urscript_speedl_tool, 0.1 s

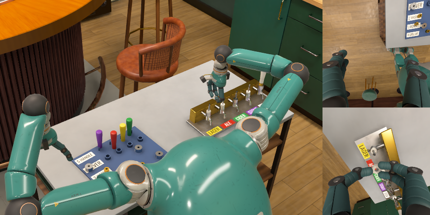R 277 1175 1561, -2 100 6, -31 -7 95, 10, tips 0 -15 129, 12 12 131, -12 11 131. L -322 1028 992, 1 100 0, 87 -1 50, 126, tips 0 75 145, 12 -74 147, -12 -74 147. Base. Camera 1335, 2 62 78, 100 -4 0

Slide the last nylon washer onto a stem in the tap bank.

speedl(in_tool([-0.216, 0.104, -0.040, -0.03, -0.03, 0.50]), a=5) # right
rq_move(255) # right
set_thumb([0.000, 0.000, 0.000]) # right
set_index([0.000, 0.000, 0.000]) # right
set_middle([0.000, 0.000, 0.000]) # right
speedl(in_tool([0.000, 0.000, 0.000, 0.00, 0.00, 0.00]), a=5) # left
rq_move(0) # left
set_thumb([0.000, 0.000, 0.000]) # left
set_index([0.000, 0.000, 0.000]) # left
set_middle([0.000, 0.000, 0.000]) # left
set_base([0.000, 0.000, 0.00])
